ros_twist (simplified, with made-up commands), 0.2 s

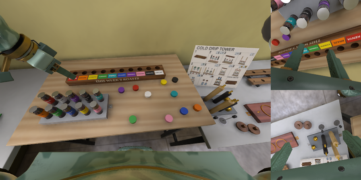R 225 -568 235, 0 0 -100, 0 100 0, 110. L 420 272 188, 26 -20 -95, 54 84 -3, 50. Base. Head 0 56. Camera 161 0 452, 56 0 -83, 0 -100 0

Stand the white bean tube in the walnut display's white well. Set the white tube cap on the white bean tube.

right_twist: {linear: {x: -0.001, y: 0.002, z: 0.001}, angular: {x: 0.00, y: 0.00, z: 0.00}}
right_gripper: {position: 0.110}
left_twist: {linear: {x: -0.072, y: 0.187, z: -0.094}, angular: {x: -0.10, y: -0.25, z: -0.46}}
left_gripper: {position: 0.050}
cmd_vel: {linear: {x: 0.000, y: 0.000}, angular: {z: 0.00}}
head: {pan: 0.00, tilt: 0.00}
